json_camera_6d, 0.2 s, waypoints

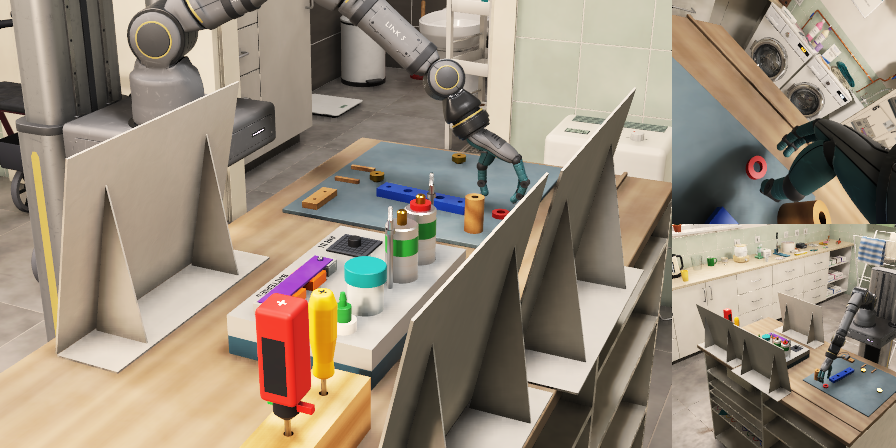R 281 -54 1740, 1 92 39, 88 18 -44, 41, tips 12 12 104, 20 66 105, 6 66 105. Base. Camera 689, -1 -92 -39
{"arm": {"position": [0.281, -0.054, 1.740], "rotation": [0.477, -0.350, 0.806, 0.879, 0.183, -0.440], "gripper": 0.041, "thumb": [0.012, 0.012, 0.104], "index": [0.020, 0.066, 0.105], "middle": [0.006, 0.066, 0.105]}, "base": [0.000, 0.000, 0.000]}

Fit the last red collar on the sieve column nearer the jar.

{"arm": {"position": [0.284, -0.041, 1.753], "rotation": [0.457, -0.354, 0.816, 0.889, 0.175, -0.423], "gripper": 0.042, "thumb": [0.013, 0.012, 0.104], "index": [0.020, 0.067, 0.105], "middle": [0.006, 0.066, 0.105]}, "base": [0.000, 0.000, 0.000]}
